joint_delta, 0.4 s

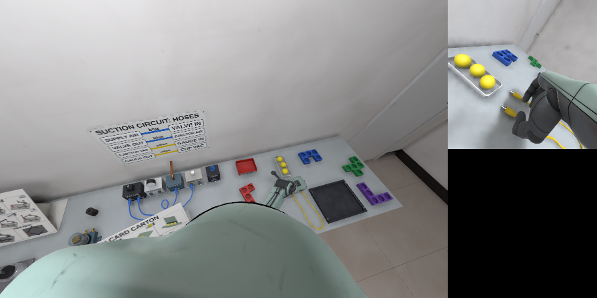R joints 19 8 72 -28 -42 46, 608 -236 41, 15 -7 -99, 64 -76 15, 13, tips 22 33 129, 23 79 130, 8 52 90, -13 48 79. Torso joints 843. Base. Head 20 55. Camera 96 26 993, 54 20 -81, 35 -94 0

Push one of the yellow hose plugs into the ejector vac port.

R493573376520457483499t500500500m500500499r500500499 B500500500
